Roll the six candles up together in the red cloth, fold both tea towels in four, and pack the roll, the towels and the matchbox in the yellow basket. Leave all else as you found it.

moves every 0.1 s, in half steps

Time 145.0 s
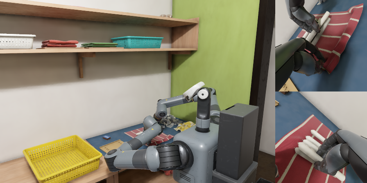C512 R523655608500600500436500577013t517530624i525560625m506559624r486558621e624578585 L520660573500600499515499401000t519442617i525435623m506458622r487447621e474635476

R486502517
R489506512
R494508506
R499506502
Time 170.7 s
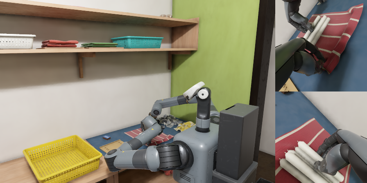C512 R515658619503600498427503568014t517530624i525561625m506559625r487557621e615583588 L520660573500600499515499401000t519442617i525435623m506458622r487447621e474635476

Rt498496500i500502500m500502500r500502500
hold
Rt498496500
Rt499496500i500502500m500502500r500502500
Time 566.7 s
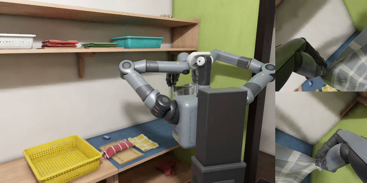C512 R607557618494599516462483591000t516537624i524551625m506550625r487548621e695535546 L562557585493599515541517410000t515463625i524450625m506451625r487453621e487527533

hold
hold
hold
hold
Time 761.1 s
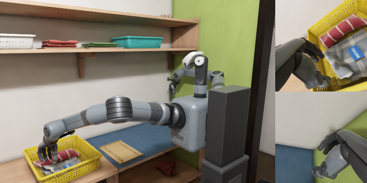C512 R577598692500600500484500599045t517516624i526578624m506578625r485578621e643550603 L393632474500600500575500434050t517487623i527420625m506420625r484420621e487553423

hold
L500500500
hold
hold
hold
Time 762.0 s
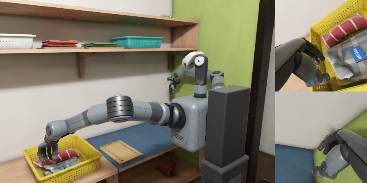C512 R577598692500600500484500599045t517516624i526578624m506578625r485578621e643550603 L393631474499600500582501443030t517477623i526430625m506430625r485430621e488552423

L506498506500472504500t500498500i499506500m500505500r500505500
L505498507502472505500t500498500m500503500r500503500
L505498507503472504500t500501500i500502500m500501500
L507498508503472504500t500496499i500503499m500502499
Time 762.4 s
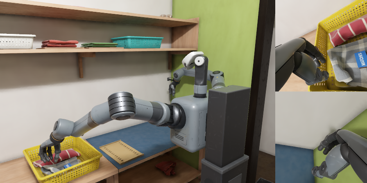C512 R577598692500600500484500599045t517516624i526578624m506578625r485578621e643550603 L394631475496600500592504462021t517473623i525435625m506435625r486435621e490549423

L506498510501472503500t500499500i500501500m500501500
L506498510501472503500t500498500i500502500m500501500
L506498510501472503500t500493499i500504499m500502500
L507500508502474505500t500499500i500499500m500499500e497512496
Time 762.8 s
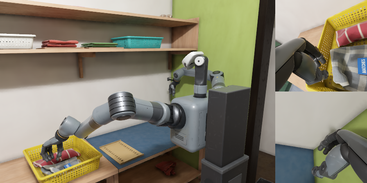C512 R577598692500600500484500599045t517516624i526578624m506578625r485578621e643550603 L395631477494600500598506482016t517470623i525438625m506437624r486436621e490549423

L508502511502474505500m500499500
L508502511500474504500
L509504509499476502500
L507506508499476502500
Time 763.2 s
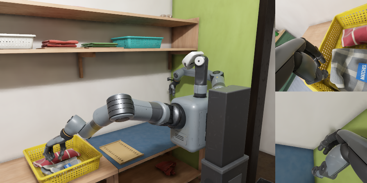C512 R577598692500600500484500599045t517516624i526578624m506578625r485578621e643550603 L396631479491600499600509499018t517470623i525436625m506436624r486436621e488551423

L509508509498478504500
L507510508498478504500
L508512507498478504500
L508512507498480504500
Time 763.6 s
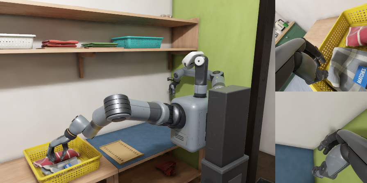C512 R577598692500600500484500599045t517516624i526578624m506578625r485578621e643550603 L398633481489599496598512517018t517470623i525436625m506436624r486436621e485552426

L508514507498480504500
L508514507498480504500
L506514506496482503500
L506514506496482503500
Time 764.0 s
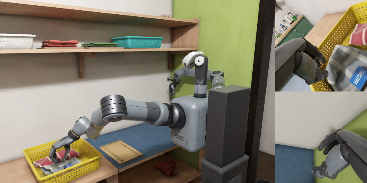C512 R577598692500600500484500599045t517516624i526578624m506578625r485578621e643550603 L400636483487599492593515532018t517470623i525436625m506436624r486436621e481553429

L506514506496482503500
L504514505496482503500
L504514505495484504500
L505514503495484504500
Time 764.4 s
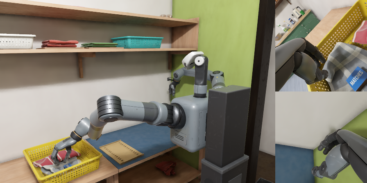C512 R577598692500600500484500599045t517516624i526578624m506578625r485578621e643550603 L401639484486598489589518543018t517470623i525436625m506436624r486436621e476555434

L505512503498482504500
L504512502498482504500
L503510504496482503500
L502508501496482503500
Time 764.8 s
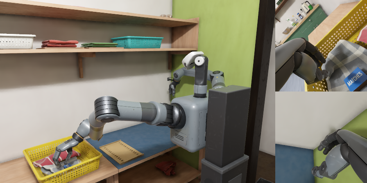C512 R577598692500600500484500599045t517516624i526578624m506578625r485578621e643550603 L402642484485598484580521556018t517470623i525436625m506436624r486436621e473557438

L502504501496482503500
L502504501496484503500
L499500502499490502500
hold
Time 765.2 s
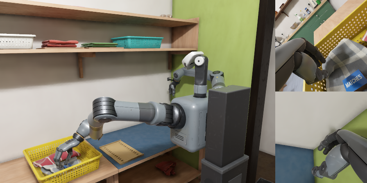C512 R577598692500600500484500599045t517516624i526578624m506578625r485578621e643550603 L402643484486597480573524564018t517470623i525436625m506436624r486436621e470558442

hold
hold
L500506500
L500512500
L503516499
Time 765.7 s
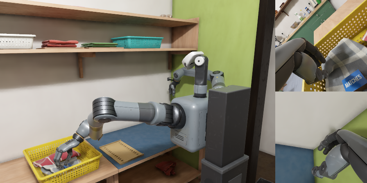C512 R577598692500600500484500599045t517516624i526578624m506578625r485578621e643550603 L402644484486597480573524564018t517470623i525436625m506436624r486436621e470559442

L503520499
L503524499499500502500
L501524498
L501524498
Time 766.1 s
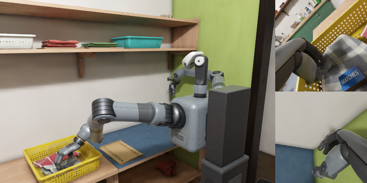C512 R577598692500600500484500599045t517516624i526578624m506578625r485578621e643550603 L402648484485597480573524564018t517470623i525436625m506436624r486436621e468560444

L500522500
L500516500
L502512501
hold
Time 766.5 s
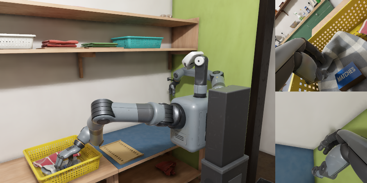C512 R577598692500600500484500599045t517516624i526578624m506578625r485578621e643550603 L402653484485597480573525564018t517470623i525436625m506436624r486436621e467562445

L500502500
hold
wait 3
L500502500
L500504500
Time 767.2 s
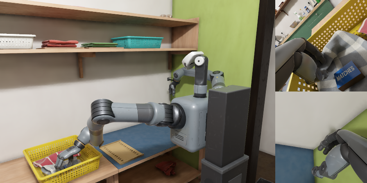C512 R577598692500600500484500599045t517516624i526578624m506578625r485578621e643550603 L402654484485597480573525564018t517470623i525436625m506436624r486436621e467562445

L500506500
L501506498
L501506498
L500506500
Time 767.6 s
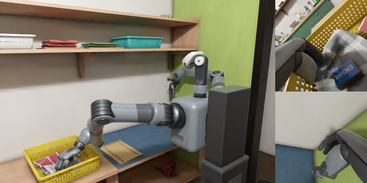C512 R577598692500600500484500599045t517516624i526578624m506578625r485578621e643550603 L402655484485597480573525564018t517470623i525436625m506436624r486436621e467562446

L500504500
L500504500
L500506500
L500506500
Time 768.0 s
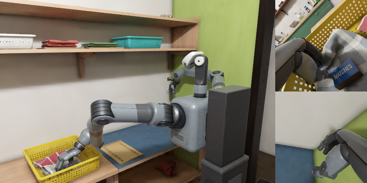C512 R577598692500600500484500599045t517516624i526578624m506578625r485578621e643550603 L402656484485597480573525564018t517470623i525436625m506436624r486436621e467563446

L501506498
L501506498
L500506500
L500506500
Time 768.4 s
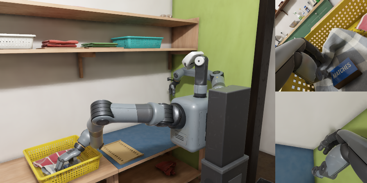C512 R577598692500600500484500599045t517516624i526578624m506578625r485578621e643550603 L402657484485597480573525564018t517470623i525436625m506436624r486436621e466563447

L500506500
L501506498
hold
hold
hold
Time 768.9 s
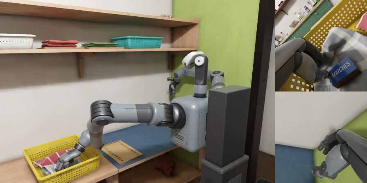C512 R577598692500600500484500599045t517516624i526578624m506578625r485578621e643550603 L402658484485597480573525564018t517470623i525436625m506436624r486436621e466563447

L496502498501500498500t500506501i501494500m500494501r500495500
L495502497502500496500t500514500i501487499m500486500r499489500
L496502495503500495500t500521500i502480499m500479500r499486500
L496502495505500496500t500528499i502475498m500475499r499484500
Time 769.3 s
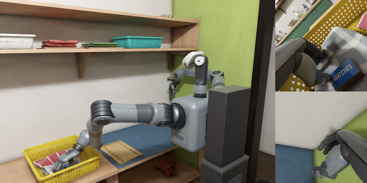C512 R577598692500600500484500599045t517516624i526578624m506578625r485578621e643550603 L402658483488597481574522564047t517483623i527420624m506419625r485423621e466563447

L495502497505500496500t500529498i502476498m500480499r499486500
L495502497505500496500t500524497i502482498m500490499r499490500
L495504497503500495500t500516497i500500501m500501500
L495504497502500496500t500495501i499511502m500503501r500502500
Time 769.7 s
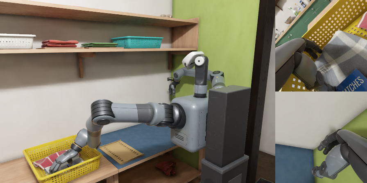C512 R577598692500600500484500599045t517516624i526578624m506578625r485578621e643550603 L400658483491598485574517565086t517508621i528403623m506407624r484411621e467562445

L496502495504500497500t500481503i499515502m500504501
L494502494504500497500t501474502i499514501m500504500
L492502493502500496500t501479501m500504500
L492502493502500496500i500507500m500504500r500503500
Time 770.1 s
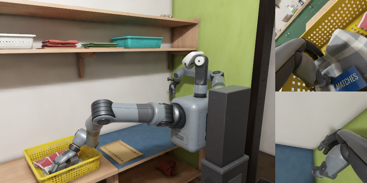C512 R577598692500600500484500599045t517516624i526578624m506578625r485578621e643550603 L399658482494599487575513565052t517484624i527419625m506412624r484414621e468562445

L494502494505500496500t501494499i500505500m500506500r501507500
L496500495505500496500t500498499i500505500m500506500r501509500
L494500494502500496500m500506500r501508500
L492500493502500496500i500503500m500504500r501506500
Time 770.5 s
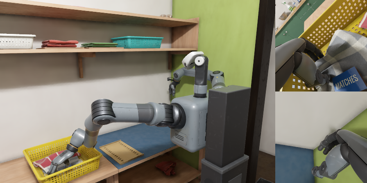C512 R577598692500600500484500599045t517516624i526578624m506578625r485578621e643550603 L398658481497599490575509566044t517481623i526424625m506418624r485424621e468562444

L494500494505500496500m500503500r500504500
L494500494505498496500m500502500r500503500
Lt500500501i500501500m500502500r500502500
L498500499r500502500
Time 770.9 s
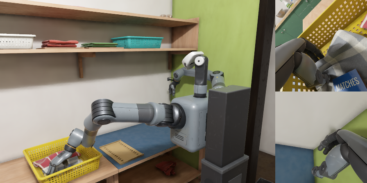C512 R577598692500600500484500599045t517516624i526578624m506578625r485578621e643550603 L397658480499600492575506566042t517482624i526425625m506421624r485428621e468561444

Li500501500
Li500501500m500502500r500502500
hold
Li500501500
Li500501500m500501500r500501500
Lt500499500
Li500501500
Lm500501500r500501500
Lt500498500i500501500
hold
L500496500i500501500
L500490500m500501500r500501500
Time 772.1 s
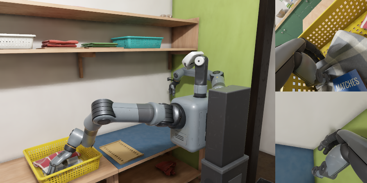C512 R577598692500600500484500599045t517516624i526578624m506578625r485578621e643550603 L397658480499600492575506566039t517481624i526427625m506424624r485431621e468561444

L500484500502500501500i500501500
L500478500t500498499i500501500m500501500r500501500
L499476502502502501500i500501500m500501500r500501500
L499476502502500501500t500501500i500498500m500501500r500495500
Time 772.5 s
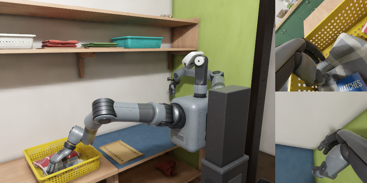C512 R577598692500600500484500599045t517516624i526578624m506578625r485578621e643550603 L397654480499600493575506566036t517479624i526428625m506425624r486432621e470560442

L499476502503500499500t500507500i501492500m500495500r499491500
L497476501503500499500t500513500i501487500m500489500r499485500
L497474501503500499500t500515500i501485500m500487500r499488500
L498474504504500500500m500491500r499489500
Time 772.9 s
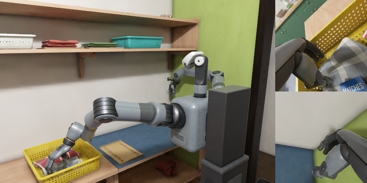C512 R577598692500600500484500599045t517516624i526578624m506578625r485578621e643550603 L397648480499600495575504566058t517491624i527416625m506415625r484418621e471558440

L498476504r499492500
L497476501503500499500m500498500
L497476501504500497500
L497476501504500497500
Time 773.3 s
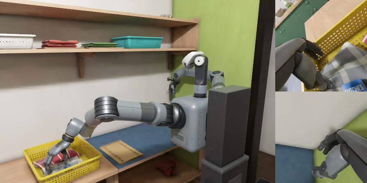C512 R577598692500600500484500599045t517516624i526578624m506578625r485578621e643550603 L396643481500600498575502566069t517496624i527411625m506411625r484410621e473556438

L497480501503500499500
L497484501502500501500
hold
L500496500
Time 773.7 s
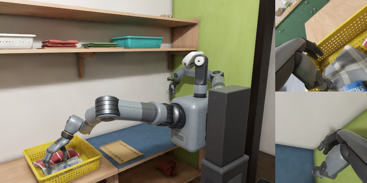C512 R577598692500600500484500599045t517516624i526578624m506578625r485578621e643550603 L396639481500600500575501566069t517496624i527411625m506410625r484410621e474556437

L500500500
hold
L500500500
hold
Lt500498500i500501500m500502500r500501500
L500498500500508500500t500494500i500504500m500505500r501506500
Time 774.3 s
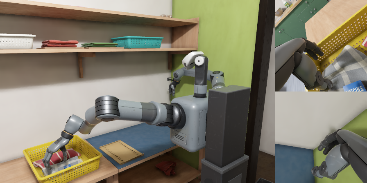C512 R577598692500600500484500599045t517516624i526578624m506578625r485578621e643550603 L396639481500600500575501566067t517495624i527411625m506411625r484411621e474556437

L500498500500518500500m500505500r501510500
L499494497500524500500t500495500i500505500m500505500r500504500
L499492497501524498500t500495500i500505500m500505500r500504500
L497488496501524498500i500505500m500504500
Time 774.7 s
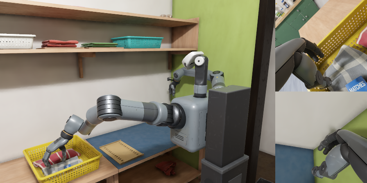C512 R577598692500600500484500599045t517516624i526578624m506578625r485578621e643550603 L395638481500600500586500552054t517489624i527418625m506418625r484418621e476554434

L497488496500524500500i500501500m500501500
L497486496502524501500t500501500i500501500m500501500e518498480
L497486496502524501500t500498500i500502500m500501500
L496484495500524500500t500492500i500505500m500503500
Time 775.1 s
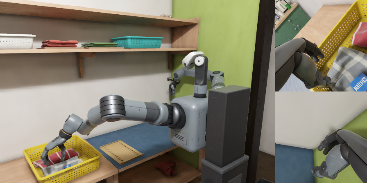C512 R577598692500600500484500599045t517516624i526578624m506578625r485578621e643550603 L395635480500600500594500535050t517487624i527420625m506420625r484420621e480553430

L497486494500524500500t500499500i500501500m500501500
L497486494500524500500
L497488494500526500500m500499500
L497490494501526498500
